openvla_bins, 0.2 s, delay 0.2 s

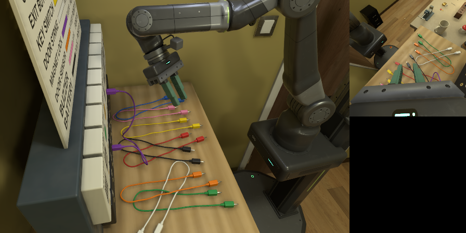R 12 -52 706, 44 84 32, -56 53 -63, 28. Camera 643, 7 -73 -68

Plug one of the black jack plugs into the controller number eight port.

129 161 151 130 103 104 64
